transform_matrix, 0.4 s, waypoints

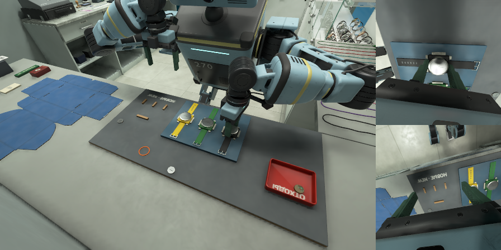R 342 -129 180, 0 0 -100, 0 100 0, 110. L 441 193 46, 0 0 -100, 98 -17 0, 46. Base. Camera 869 262 493, -61 -35 -71, -45 89 -5
right matrix: -1.000 0.000 0.001 0.342 0.000 1.000 0.000 -0.129 -0.001 0.000 -1.000 0.180; gripper: 0.110
left matrix: 0.174 0.985 0.000 0.441 0.985 -0.174 -0.002 0.193 -0.002 0.000 -1.000 0.046; gripper: 0.046
base: 0.000 0.000 0.000

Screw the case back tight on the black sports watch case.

left matrix: 0.619 0.785 -0.001 0.441 0.785 -0.619 -0.002 0.193 -0.002 0.000 -1.000 0.046; gripper: 0.036
